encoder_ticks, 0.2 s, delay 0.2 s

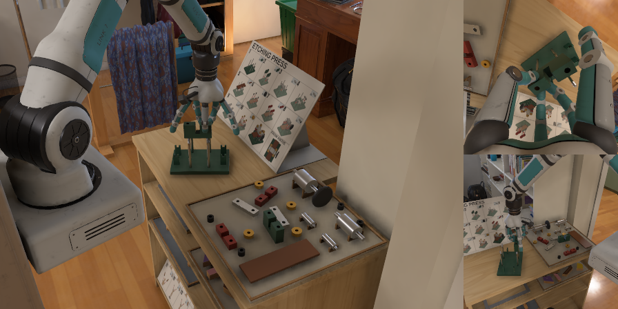R joints -25 42 95 3 45 -27, 566 253 164, -5 2 -100, 64 77 -1, 17, tips 0 -19 146, 91 -30 145, 8 13 145, -9 13 145, -89 -29 145. Torso joints 742. Base. Camera -127 -704 842, 53 64 -55, 77 -64 -1
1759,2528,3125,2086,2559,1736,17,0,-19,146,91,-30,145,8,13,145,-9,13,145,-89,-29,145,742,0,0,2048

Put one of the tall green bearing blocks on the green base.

1759,2542,3121,2086,2550,1735,2,0,5,131,90,-30,145,9,-6,136,-9,-6,136,-90,-29,145,742,0,0,2048
